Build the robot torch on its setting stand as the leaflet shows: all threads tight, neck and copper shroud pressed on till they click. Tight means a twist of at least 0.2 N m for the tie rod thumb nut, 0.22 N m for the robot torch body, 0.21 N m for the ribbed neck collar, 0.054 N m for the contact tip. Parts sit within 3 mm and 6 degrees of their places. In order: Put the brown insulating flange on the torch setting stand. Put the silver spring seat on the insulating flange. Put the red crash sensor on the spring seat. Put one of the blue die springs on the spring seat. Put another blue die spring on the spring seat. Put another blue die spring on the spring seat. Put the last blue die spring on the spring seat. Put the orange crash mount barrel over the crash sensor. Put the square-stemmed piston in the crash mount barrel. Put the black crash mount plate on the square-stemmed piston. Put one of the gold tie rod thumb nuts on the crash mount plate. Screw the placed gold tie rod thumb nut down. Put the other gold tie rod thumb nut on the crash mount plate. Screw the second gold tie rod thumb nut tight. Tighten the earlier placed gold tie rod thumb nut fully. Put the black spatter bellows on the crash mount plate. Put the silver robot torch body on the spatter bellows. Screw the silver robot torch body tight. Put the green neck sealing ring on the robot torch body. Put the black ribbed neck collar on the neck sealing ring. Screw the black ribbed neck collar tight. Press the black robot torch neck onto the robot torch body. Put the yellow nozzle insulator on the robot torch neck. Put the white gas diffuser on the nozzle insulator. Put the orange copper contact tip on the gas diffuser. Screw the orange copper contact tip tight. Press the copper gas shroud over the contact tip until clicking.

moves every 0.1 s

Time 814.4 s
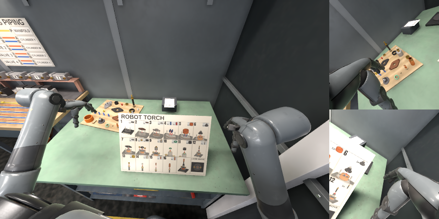C540 R571597318500600500527500596096t517487622i529606624m506607625r482607621e584618242 L391606357500600500474500403096t517513622i529394624m506393625r482393621e393602259 E515540

hold
R500499500 L500498500
R500495500e500495500 L500494500e500495500
R500489500e500489499 L500489500e500489500
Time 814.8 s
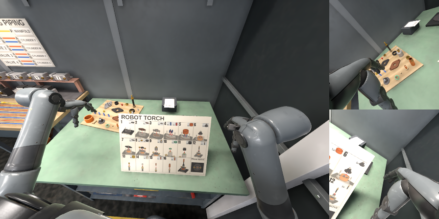C540 R571597318500600500527500596096t517487622i529606624m506607625r482607621e584619242 L391605357500600500474500403096t517513622i529394624m506393625r482393621e393603259 E515540

R500484500e500484499 L500484500e500484499
R500480499e500481500 L500480499e500481500
R500476499e500479503 L500476499e499479501
R500475500e500478504 L501475500e499478502
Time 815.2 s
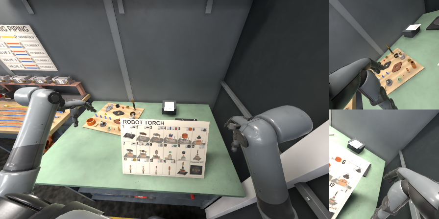C540 R571596318500600500527500596096t517487622i529606624m506607625r482607621e584619243 L391604357500600500474500403096t517513622i529394624m506393625r482393621e393603259 E515540

R500478500e500479502 L500478500e500479501
R501480500e500480500 L500481500e500480500
R500480500e500480500 L500481500e500480500
R500479500e500479500 L500479500e500479500
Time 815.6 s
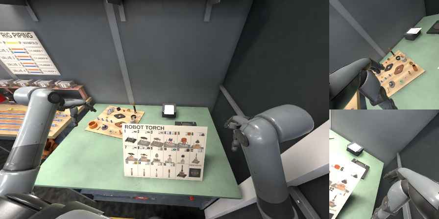C540 R571595318500600500527500596096t517487622i529606624m506607625r482607621e584619244 L391604357500600500474500403096t517513622i529394624m506393625r482393621e393603259 E515540

R500479500e500479500 L500478500e500479500
R500480500e500480499 L500480500e500480499
R500480500e500480500 L500480500e500480500
R500479500e500480500 L500479500e500480500
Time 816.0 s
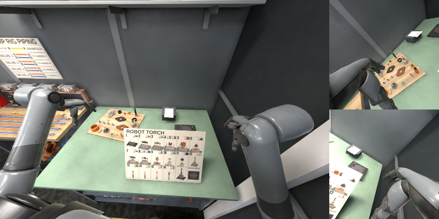C540 R571595318500600500527500596096t517487622i529606624m506607625r482607621e584619244 L391604357500600500474500403096t517513622i529394624m506393625r482393621e393603259 E515540

R500480500e500480499 L500480500e500480500
R500481500e500480499 L500481500e500480499
R500480500e500480499 L500481499e500480499
R500479500e500479500 L500479499e500479500
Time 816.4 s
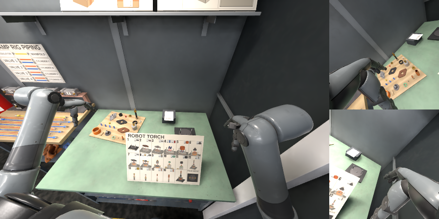C540 R571596318500600500527500596096t517487622i529606624m506607625r482607621e584619244 L391604357500600500474500403096t517513622i529394624m506393625r482393621e393603259 E515540

R500479499e500479500 L501478500e500479500
R501480499e500480500 L501479500e500479500
R501480500e500480500 L500480500e500480500
R500480500e500480500 L500480500e500480500
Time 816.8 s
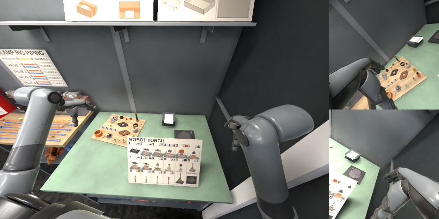C540 R571595318500600500527500596096t517487622i529606624m506607625r482607621e584619244 L391604357500600500474500403096t517513622i529394624m506393625r482393621e393603259 E515540

R500482500e500480498 L500482500e501481500
R500485500e500481495 L500485500e502482498
R500490500e500487495 L500490500e501487498
Re500494498
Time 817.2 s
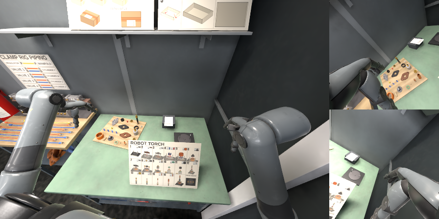C540 R571597318500600500527500596096t517487622i529606623m506607625r482607621e584618242 L391606358500600500474500403096t517513622i529394624m506393625r482393621e393603259 E515540

hold
R500499500 L500499500
hold
hold
E501500
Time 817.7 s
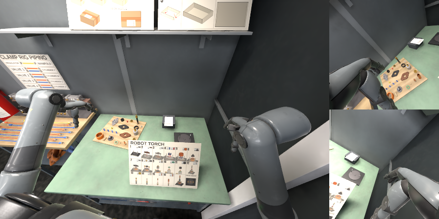C540 R571597318500600500527500596096t517487622i529606623m506607625r482607621e584618242 L391606357500600500474500403096t517513622i529394623m506393625r482393621e393602259 E515540

E515507
E541519
E571532
E587539
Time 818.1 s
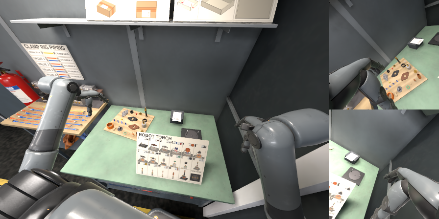C544 R583596308500600500540500592096t517487622i529606623m506607625r482607621e585617231 L411604372500600500460500408096t517513622i529394624m506393625r482393621e399601274 E523544

E582537
E556525
hold
hold
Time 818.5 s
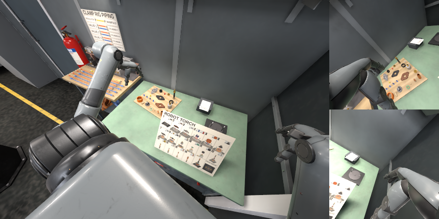C551 R602593283500600500564500577096t517487622i529606623m506607625r482607621e582614209 L455602393500600500436500423096t517513622i529394623m506393625r482393621e416598302 E539551

hold
hold
hold
hold
R496513494 L493501496500495500500
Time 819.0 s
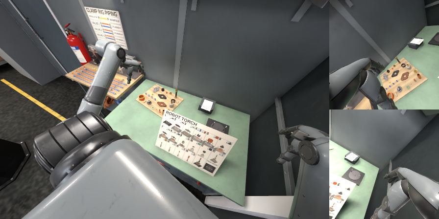C551 R602593282500600500565500576096t517487622i529606623m506607625r482607621e582614208 L457602393500600500436500423096t517513622i529394623m506393625r482393621e417598303 E540552

R492527488 L486503491500490500500
R489535483 L481504487500487500500
R487539480e462513459 L478504485500485500500
R487542480e440516467 L477505485500484500500
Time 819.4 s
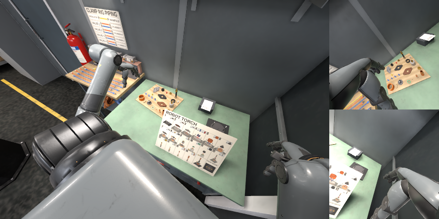C551 R597610274500600500565500576096t517487622i529606623m506607625r482607621e571619192 L448604388500600500453500412096t517513622i529394623m506393625r482393621e415602296 E540552

R487543481e433512470 L477506486500484500500
R487544482500500500500e444502464 L477507487500485500500
R487543482 L477506487500485501500
R488543481 L478505486500484501500
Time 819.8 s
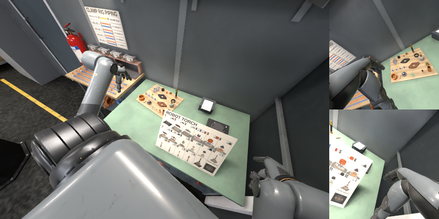C551 R592629266501600499565500576096t517487622i529606623m506607625r482607621e547621176 L438606382500600501476501403096t517513622i529394623m506393625r482393621e414605285 E540552

R488544479 L478505485499484500500
R488544480 L478505485499484500500
R487542481 L477506487500485501500
R487543482 L477507487500485501500
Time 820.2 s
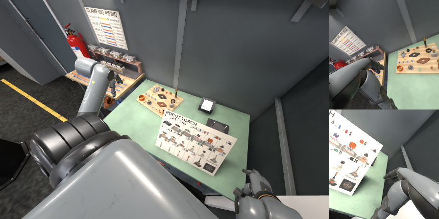C551 R586648257500600499564500577096t517487622i529606623m506607625r482607621e535613161 L428609376500600500500500400096t517513622i529394623m506393625r482393621e415607277 E540552

R487544481 L477506487500484500500
R487543481 L478505486500484500500
R488542481 L479505486500485500500
R489540482 L479506487499485500500
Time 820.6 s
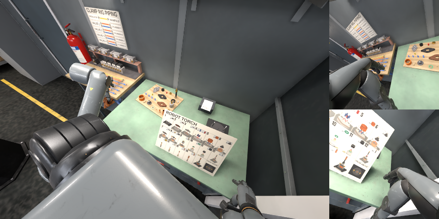C551 R580667249500600499564500577096t517487622i529606623m506607625r482607621e526606153 L418611370501600501524500403096t517513622i529394623m506393625r482393621e416609270 E540552

R489536484 L481505488499487501500
R491529488 L485504491500490501500
R494520491 L490503494500493500500
R498510495 L495501497500496500500
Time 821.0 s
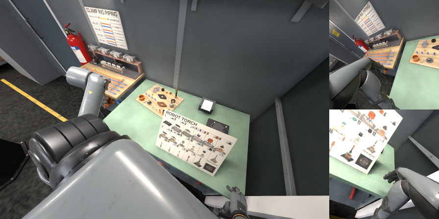C551 R577678244500600499564500577096t517487622i529606623m506607625r482607621e522603151 L412613366500600500537500407096t517513622i529394623m506393625r482393621e418610266 E540552

hold
hold
hold
hold
B499500497
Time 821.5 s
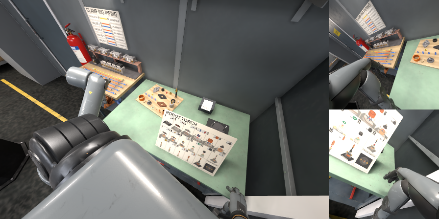C551 R577678244500600499564500577096t517487622i529606623m506607625r482607621e521603151 L412613366500600500538500407096t517513622i529394623m506393625r482393621e418610266 E540552

B498500493
B496500487
B494500482
R500500500501500500500 B492500476
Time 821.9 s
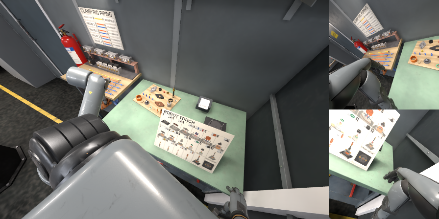C551 R577678244500600500564500577096t517487622i529606623m506607625r482607621e522603152 L412613366500600500537500407096t517513622i529394623m506393625r482393621e418610265 E540552

R500500499 L501500500 B490500472
B488500467
B487500462
B486501458
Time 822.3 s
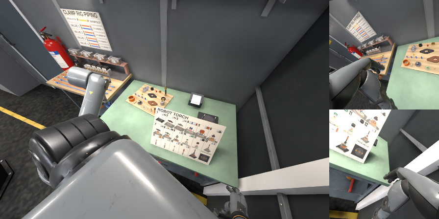C551 R577678244500600500564500577096t517487622i529606623m506607625r482607621e523603152 L412613367500600500537500407096t517513622i529394623m506393625r482393621e418610266 E540552

B484501454
B483501450
B481501446
L500499500 B480501442
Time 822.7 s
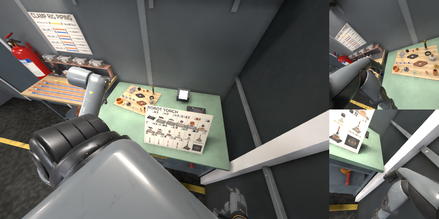C551 R577678244500600500564500577096t517487622i529606623m506607625r482607621e523603153 L412613366500600500537500407096t517513622i529394623m506393625r482393621e417610265 E540552

B478501438
L500500500 B477501435
B476502431
B475502428
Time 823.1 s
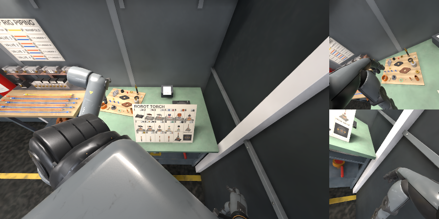C551 R577678244500600500564500577096t517487622i529606623m506607625r482607621e524603153 L412613367500600500537500407096t517513622i529394623m506393625r482393621e417610265 E540552

R500500499 B474502426
L500500500 B474502425
B473502421
B472502419
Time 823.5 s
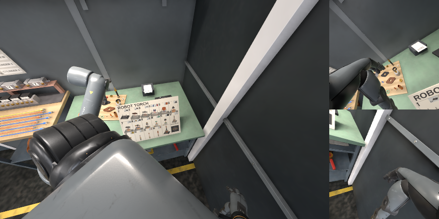C551 R577678244500600500564500577096t517487622i529606623m506607625r482607621e524603153 L412613367500600500537500407096t517513622i529394623m506393625r482393621e417610265 E540552

L500500500 B471503418
L500500500500501500500 B471503417
B471503416
B471503418
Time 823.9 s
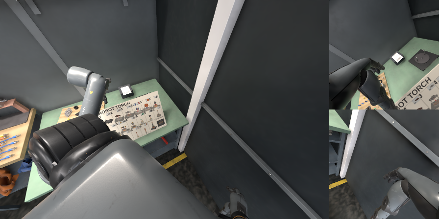C551 R577678244500600500564500577096t517487622i529606623m506607625r482607621e524603153 L413613367500600500537500407096t517513622i529394623m506393625r482393621e417610265 E540552

B470503416
B470503417
B470503416
B471503417
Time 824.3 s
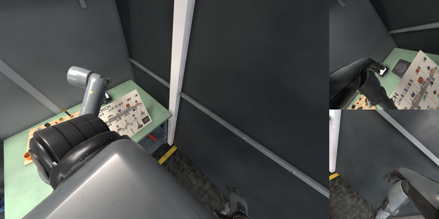C551 R577678244500600500564500577096t517487622i529606623m506607625r482607621e524603153 L413613367500600500537500407096t517513622i529394623m506393625r482393621e417610265 E540552

B471503418
B471503419
B472503421
B473503422
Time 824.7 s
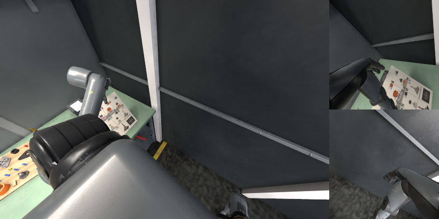C551 R577678244500600500564500577096t517487622i529606623m506607625r482607621e524603153 L413613367500600500537500407096t517513622i529394623m506393625r482393621e417610265 E540552

B474503425
B474502427
B475502430
B476502432
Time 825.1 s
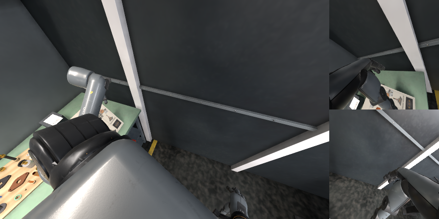C551 R577678244500600500564500577096t517487622i529606623m506607625r482607621e524603153 L413613367500600500537500407096t517513622i529394623m506393625r482393621e417610266 E540552

L499500500 B477502433
B479502437
B480502441
R500500501 L500500500 B481502446
